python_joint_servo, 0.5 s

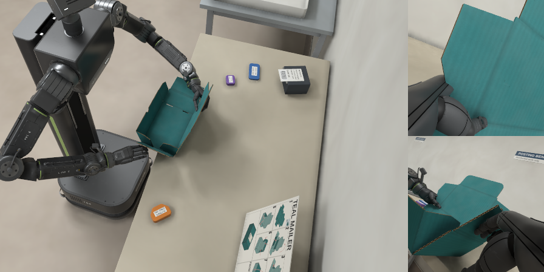R joints -36 61 -14 126 22 10 28, 337 -175 883, 38 56 -74, 68 37 63, 65, tips 13 5 107, 17 80 106, 4 84 105, -10 83 103, -23 81 89. L joints 6 40 -28 97 102 -21 9, 502 125 880, 9 -93 -35, -100 -9 -2, 0, tips 13 -31 103, 18 -42 105, 4 -40 104, -10 -36 101, -23 -39 91. Torso joints 763. Base. Camera 794 -928 2373, -13 52 -84, 95 32 6
right.servo_j([-0.630, 1.062, -0.243, 2.191, 0.379, 0.180, 0.482])
right.gripper.move(0.065)
right.move_thumb(0.013, 0.005, 0.107)
right.move_index(0.017, 0.080, 0.106)
right.move_middle(0.004, 0.084, 0.105)
right.move_ring(-0.010, 0.083, 0.103)
right.move_little(-0.023, 0.081, 0.089)
left.servo_j([0.112, 0.691, -0.494, 1.690, 1.772, -0.370, 0.158])
left.gripper.move(0.000)
left.move_thumb(0.013, -0.031, 0.103)
left.move_index(0.018, -0.042, 0.105)
left.move_middle(0.004, -0.040, 0.104)
left.move_ring(-0.010, -0.036, 0.101)
left.move_little(-0.023, -0.039, 0.091)
torso.move(0.763)
base.move(0.000, 0.000, 0.000)

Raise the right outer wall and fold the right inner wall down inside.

right.servo_j([-0.653, 1.114, -0.252, 2.068, 0.377, 0.333, 0.507])
right.gripper.move(0.048)
right.move_thumb(0.013, 0.017, 0.105)
right.move_index(0.017, 0.074, 0.107)
right.move_middle(0.004, 0.078, 0.105)
right.move_ring(-0.010, 0.078, 0.103)
right.move_little(-0.023, 0.080, 0.090)
left.servo_j([0.143, 0.675, -0.494, 1.656, 1.775, -0.387, 0.152])
left.move_thumb(0.011, -0.059, 0.089)
left.move_index(0.015, -0.018, 0.091)
left.move_middle(0.004, -0.036, 0.102)
left.move_ring(-0.010, -0.034, 0.100)
